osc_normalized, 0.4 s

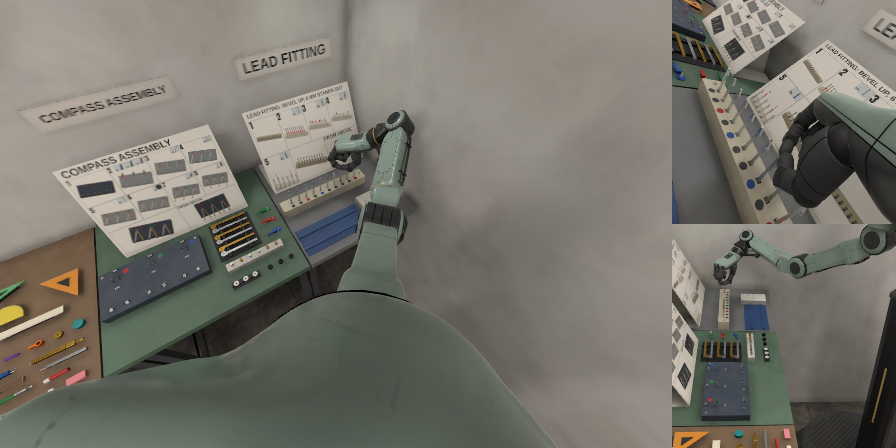R 749 167 903, -2 24 -97, 7 97 23, 0, tips 22 50 128, 26 62 129, 8 53 81, -13 50 72. Base. Head 14 56. Camera 97 17 1532, 54 14 -83, 25 -97 0

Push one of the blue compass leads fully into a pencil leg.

[-0.007, 0.005, -0.027, 0.000, 0.000, 0.000, 0.99, -0.001, 0.011, -0.009, 0.004, -0.012, -0.012, 0.000, 0.000, -0.007, 0.000, 0.002, -0.008, 0.000, 0.000, 0.000, 0.000, 0.000]
